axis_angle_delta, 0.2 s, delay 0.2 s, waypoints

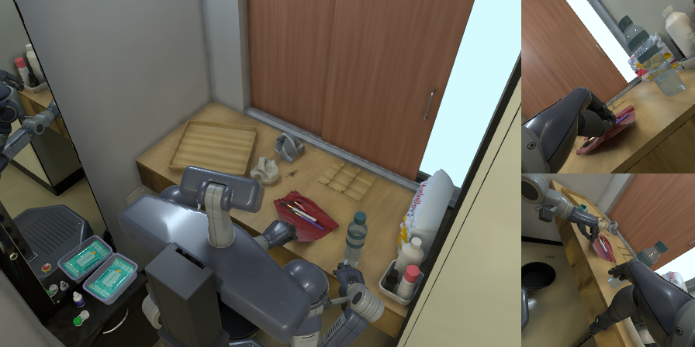R 293 -231 932, 15 15 -98, 71 67 21, 96, tips 15 -12 123, 21 105 125, 4 106 125, -13 107 122, -28 104 102. L 412 22 874, 67 -20 -71, -69 19 -70, 0, tips 13 -42 124, 22 -47 125, 4 -50 125, -12 -47 122, -27 -48 110. Base. Camera -453 -498 2235, 55 43 -72, 60 -80 -1

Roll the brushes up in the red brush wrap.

right position: 0.1 0.0 0.0; rotation: -0.69 0.29 -0.67 0.3; thumb: 0.0 0.0 0.0; index: 0.0 0.1 0.0; middle: 0.0 0.0 0.0; ring: 0.0 0.0 0.0; little: 0.0 0.0 0.0
left position: 2.6 -0.5 3.5; rotation: 0.25 0.96 0.14 6.5; thumb: 0.5 -2.2 -1.0; index: -0.2 1.1 -0.4; middle: 0.1 0.5 -0.2; ring: 0.0 -0.1 0.0; little: 0.0 -0.1 0.0
base: 0.0 0.0 0.1
